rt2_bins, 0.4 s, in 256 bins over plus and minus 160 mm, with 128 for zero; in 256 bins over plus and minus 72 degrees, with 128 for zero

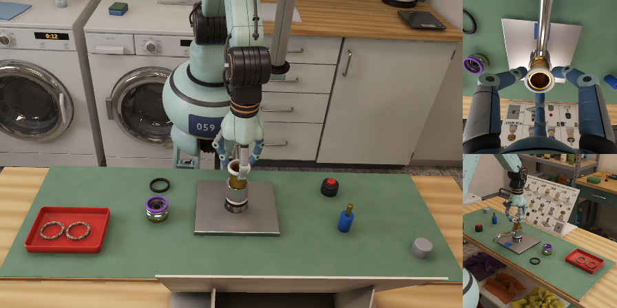R 434 64 150, -1 -1 -100, 44 90 -1, 48, tips 0 -32 147, 27 15 146, -28 17 146. Base. Camera 1176 -7 764, -79 5 -62, 3 100 5

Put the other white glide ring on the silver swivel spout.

0 128 128 118 128 128 156 196 128 128 128 128 128 128 128 128 128 128 128 128
